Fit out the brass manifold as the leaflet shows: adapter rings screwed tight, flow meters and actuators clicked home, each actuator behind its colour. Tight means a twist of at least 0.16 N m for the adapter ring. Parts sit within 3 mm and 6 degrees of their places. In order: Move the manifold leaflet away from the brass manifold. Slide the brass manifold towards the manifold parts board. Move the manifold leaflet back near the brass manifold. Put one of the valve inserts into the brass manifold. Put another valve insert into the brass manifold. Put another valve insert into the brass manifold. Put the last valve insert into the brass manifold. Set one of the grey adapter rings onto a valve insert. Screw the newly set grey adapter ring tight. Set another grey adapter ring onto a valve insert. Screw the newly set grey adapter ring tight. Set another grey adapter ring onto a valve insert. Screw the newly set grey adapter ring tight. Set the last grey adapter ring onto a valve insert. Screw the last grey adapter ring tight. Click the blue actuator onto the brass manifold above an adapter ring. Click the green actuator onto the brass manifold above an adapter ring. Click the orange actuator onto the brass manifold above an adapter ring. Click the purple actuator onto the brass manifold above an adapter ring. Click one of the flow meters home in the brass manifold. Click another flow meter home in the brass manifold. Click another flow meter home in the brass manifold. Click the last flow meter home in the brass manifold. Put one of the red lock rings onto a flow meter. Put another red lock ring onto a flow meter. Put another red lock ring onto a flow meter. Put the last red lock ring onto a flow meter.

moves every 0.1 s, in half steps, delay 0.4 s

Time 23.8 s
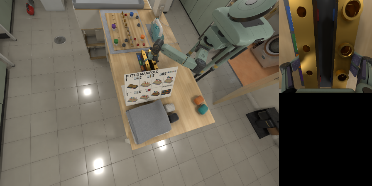C566 R570729422498600498596503527111e656671386

R413490473
R409490471
R417490473
R432490477
R447490482
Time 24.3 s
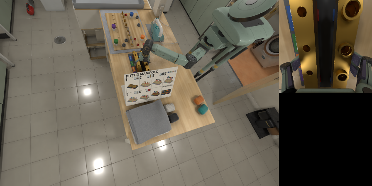C566 R550729416498600499596503527111e641675397

R460490486
hold
R484492494
hold
hold
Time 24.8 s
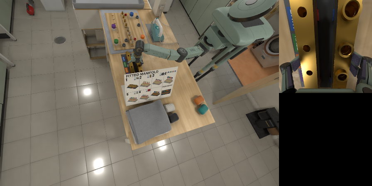C566 R534729411498600500596502527111e626679415

R496496498497498507514
R499496498497500507500
R502480499498500504500
R504460499
R507440500
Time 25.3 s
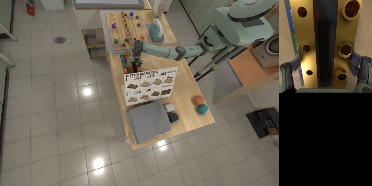C566 R532729411498600499596503527111e623680419

R513432498498496501460
R526428492494484509460
R543428489490470514460
R557420484489462519460
R562412485488460522460
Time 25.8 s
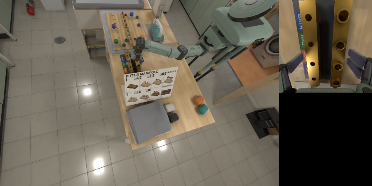C566 R533720411495600498596505527120e625675418

R565410486489458524460e587450440
R567412485490458525468e575476446
R557420481493458529500e566490452
R549430480494458530500e556496461
R542436477495456532500e556492468
